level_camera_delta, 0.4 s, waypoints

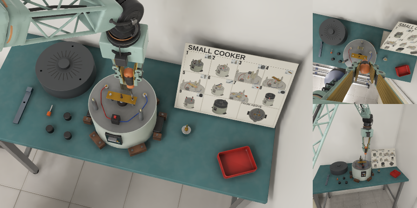R -84 1023 593, 0 100 2, 99 0 -16, 31. Base. Camera 2141, 0 90 44, 100 0 0

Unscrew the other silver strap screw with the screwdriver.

R503502500500425499469
